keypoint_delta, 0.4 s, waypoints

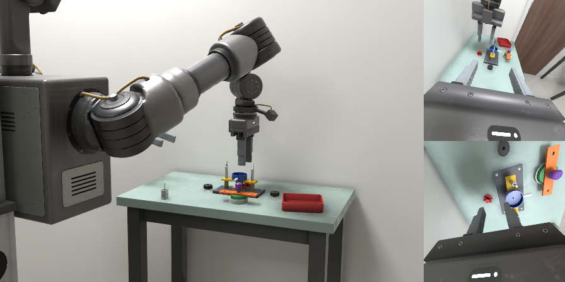R 95 293 1470, 0 100 0, -40 1 -92, 41. L -134 246 1514, 89 26 -37, -38 0 -92, 70. Base. Camera 379, 0 16 99, 100 -1 0

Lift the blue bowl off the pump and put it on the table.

R483512457505501512495501490 L500500500 B500500500
